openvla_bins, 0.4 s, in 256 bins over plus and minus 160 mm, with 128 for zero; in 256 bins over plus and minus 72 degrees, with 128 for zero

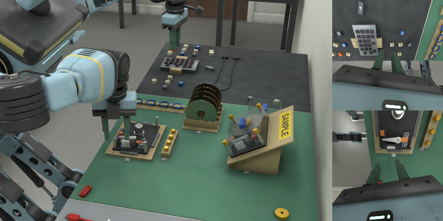R -131 66 1224, 0 86 52, 100 -1 1, 42. L 31 -236 1634, 0 86 51, -45 46 -76, 22. Base. Camera 765, 0 -86 -51

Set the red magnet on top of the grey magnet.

94 163 76 128 70 92 116 128 128 128 128 128 128 51 128 128 128
